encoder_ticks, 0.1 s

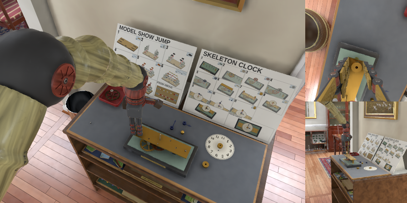R joints -4 25 33 81 0 40 -104, 645 47 110, 1 0 -100, 95 32 1, 33. Torso joints 259. Base. Camera 200 -225 895, 58 27 -77, 44 -90 1
1999,2332,2427,2967,2048,2507,864,33,259,0,0,2048

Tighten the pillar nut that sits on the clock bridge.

2000,2330,2428,2968,2048,2504,522,19,259,0,0,2048
